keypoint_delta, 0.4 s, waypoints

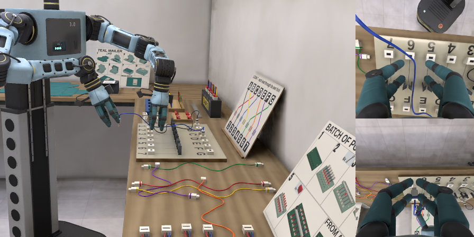R -226 375 1477, 46 89 4, -8 0 100, 4, tips 19 -10 131, 19 10 131, -19 13 132, -19 -13 132. L -70 405 1550, -12 99 -2, -16 0 99, 40, tips 18 28 131, 19 -28 131, -19 -28 131, -19 28 131. Base. Camera 509, 1 24 97, 100 -3 0

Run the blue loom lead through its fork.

R500500500500500504500500495t500501500i500499500m500463475r500537475 L500500500505500470495500531t500481499i500513499m500512499r500487499 B500500500
